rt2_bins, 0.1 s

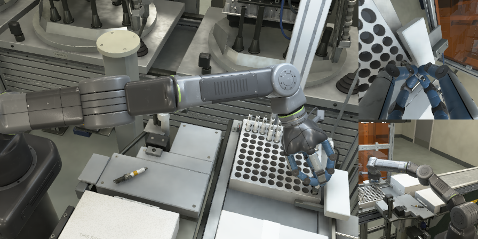R 162 -765 898, -32 -56 -76, -86 -17 49, 8, tips 0 -12 146, 11 0 146, -1 12 145, -13 0 146. Camera -413 -591 1568, 69 20 -69, 28 -96 1

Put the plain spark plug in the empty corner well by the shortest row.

0 128 128 126 128 128 128 255 128 128 128 128 128 128 128 128 128 128 128 128
